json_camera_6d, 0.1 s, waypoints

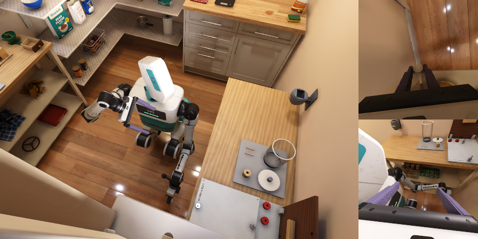R -158 5 1120, 73 38 57, -20 91 -35, 128. L -66 553 1439, -19 78 59, 35 -51 78, 36. Base. Camera 1982, 0 -52 -86
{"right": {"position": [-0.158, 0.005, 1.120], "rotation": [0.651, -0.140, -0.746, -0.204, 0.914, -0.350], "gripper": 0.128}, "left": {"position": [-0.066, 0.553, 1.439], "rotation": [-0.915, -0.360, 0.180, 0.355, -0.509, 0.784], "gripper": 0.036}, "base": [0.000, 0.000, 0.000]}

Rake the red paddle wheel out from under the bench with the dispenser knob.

{"right": {"position": [-0.158, 0.005, 1.120], "rotation": [0.651, -0.140, -0.746, -0.204, 0.914, -0.350], "gripper": 0.128}, "left": {"position": [-0.039, 0.557, 1.531], "rotation": [-0.945, -0.308, 0.106, 0.297, -0.680, 0.670], "gripper": 0.026}, "base": [0.000, 0.000, 0.000]}
